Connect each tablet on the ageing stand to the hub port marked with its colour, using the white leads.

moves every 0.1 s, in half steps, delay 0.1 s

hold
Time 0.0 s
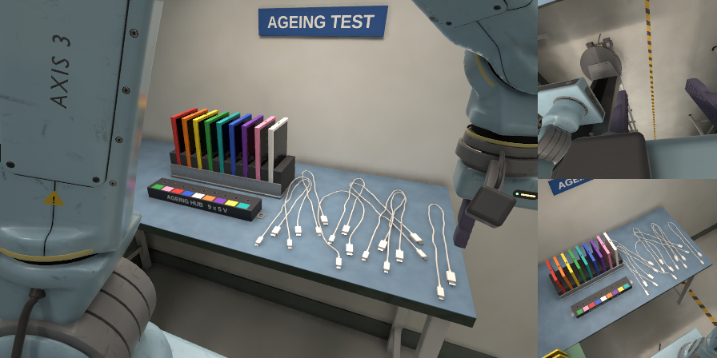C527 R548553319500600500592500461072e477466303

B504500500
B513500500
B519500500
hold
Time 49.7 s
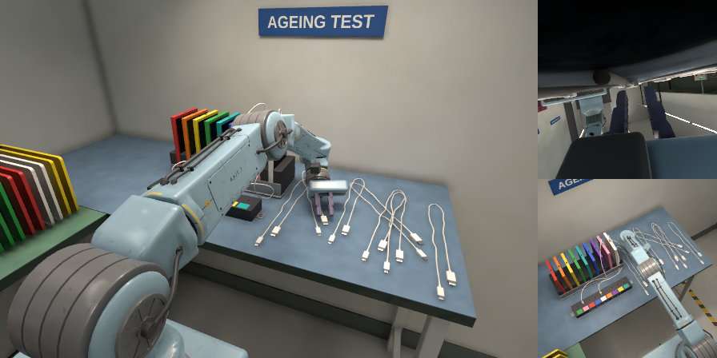C527 R529613421500558418600500500022e490550400

hold
hold
R500502500500500500490
R500502500500500500490
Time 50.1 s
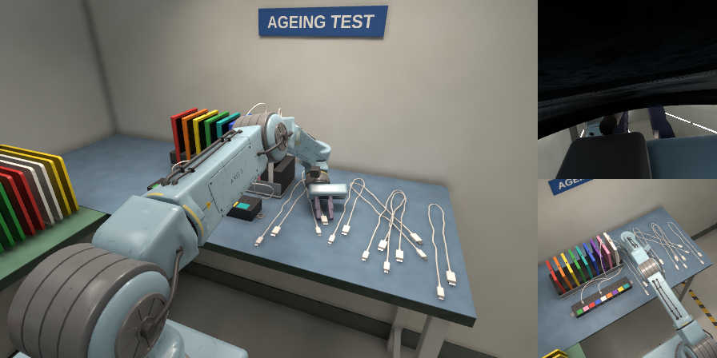C527 R528614421500558418600500500021e490550400

R500502500500500500479
hold
hold
hold
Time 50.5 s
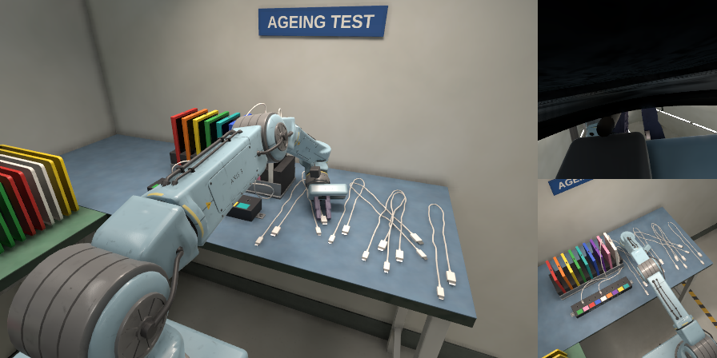C527 R528614421500558418600500500015e490550400

hold
hold
R498474496
R492446491501498501500
R479428478507494504500
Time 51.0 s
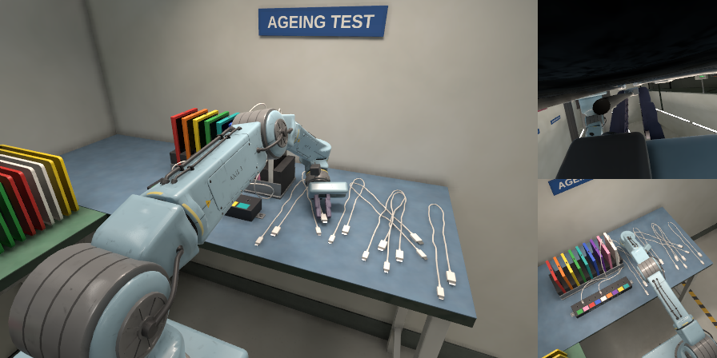C527 R528609420500558418600500501015e489544399

R464426471513492509500
R454428464516490512500
R445442459522486514500
R435452455527482518500
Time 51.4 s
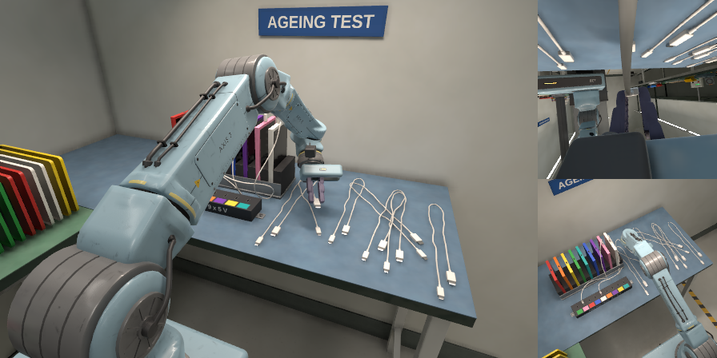C527 R518594412502568427599508510014e483515390

R426452450531480520500
R415450448535476524500
R407450451538474526500
R406458464540474528500
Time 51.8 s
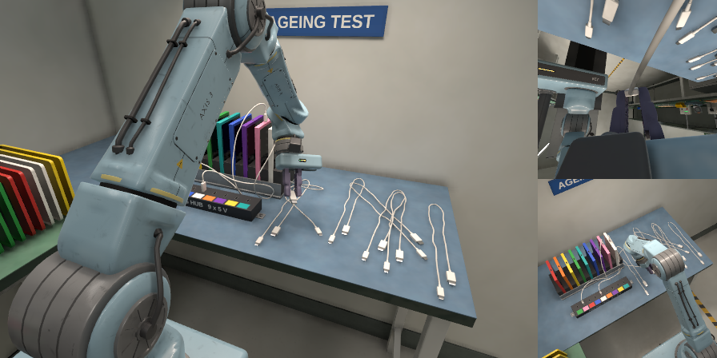C527 R501584401500584446593519530014e477489371

R403470483540474528500
R405482504540474528500
R405492522541474529500
R409504539541474529500
